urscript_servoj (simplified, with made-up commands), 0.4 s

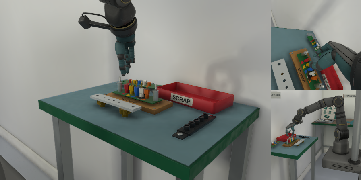R joints 49 2 59 112 15 32 -27, 482 114 86, 0 0 -100, 90 44 0, 10, tips 13 23 104, 13 55 105, 6 36 61. Torso joints 385. Base. Camera 39 -319 206, 72 64 -27, 67 -74 0
servoj([0.8468, 0.0414, 1.0287, 1.9610, 0.2629, 0.5520, -0.4725])
rq_move(222)
set_thumb([0.013, 0.023, 0.104])
set_index([0.013, 0.055, 0.105])
set_middle([0.006, 0.036, 0.061])
set_torso([0.385])
set_base([0.000, 0.000, 0.0000])

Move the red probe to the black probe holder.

servoj([0.7719, 0.1894, 0.9980, 1.9609, 0.1149, 0.4676, -0.4378])
rq_move(214)
set_thumb([0.012, 0.021, 0.105])
set_index([0.013, 0.058, 0.106])
set_middle([0.005, 0.036, 0.062])
set_base([0.000, 0.000, -0.0001])
